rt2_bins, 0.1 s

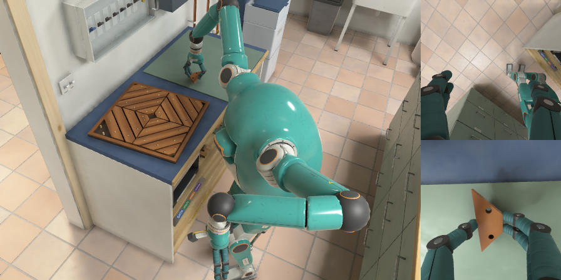R 119 -690 50, 0 -1 -100, 79 -62 1, 38, tips 0 -29 145, 12 26 146, -12 26 146. L 301 414 225, 0 -1 -100, 0 -100 1, 126, tips 0 75 145, 12 -74 147, -12 -74 147. Base. Camera 493 887 1209, -21 -67 -71, -97 24 6

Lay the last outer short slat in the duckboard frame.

0 144 138 133 128 130 136 207 128 128 128 128 128 128 128 128 128 128 128 128 128 128 128 0 128 128 128 128 128 128 128 128 128 128 128 128
